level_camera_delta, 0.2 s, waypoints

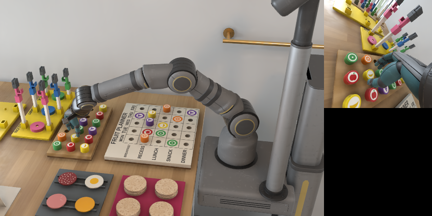R -318 916 1221, 0 100 0, -60 0 80, 41, tips 13 13 105, 20 66 105, 6 66 105. Base. Camera 984, 0 56 83, 100 1 0

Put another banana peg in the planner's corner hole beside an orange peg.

R501503501500500501500t500499500i500500500m500500500 B500500500
